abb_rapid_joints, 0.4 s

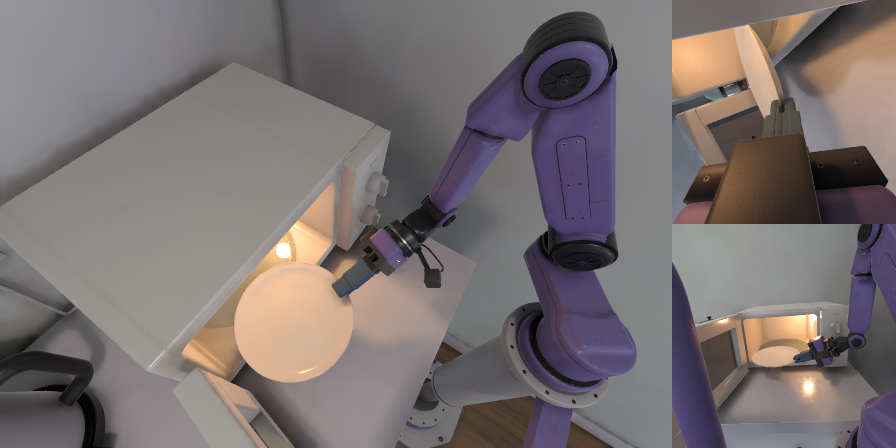R joints 58 -71 30 147 -54 -63 92, 354 114 997, 36 83 -43, -16 -40 -90, 4. Camera 263 300 1515, 28 -47 -83, -84 -55 3
MoveAbsJ [57.7,-71.1,30.4,146.7,-54.2,-62.7,92.0], vmax, fine, tool0;
g_MoveTo 3.8;

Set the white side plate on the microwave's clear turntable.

MoveAbsJ [54.2,-78.0,29.6,146.1,-26.9,-60.9,91.6], vmax, fine, tool0;
g_MoveTo 0.0;
